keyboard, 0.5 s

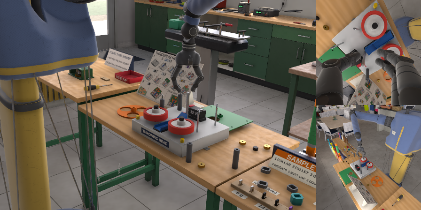R 146 534 1606, 0 100 1, -100 0 -2, 42, tips 0 -33 177, 15 31 178, -15 31 178. Base. Camera 1548, 1 36 93, 100 -3 0

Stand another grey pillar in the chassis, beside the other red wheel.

> d5 f51 s106 q4 x1
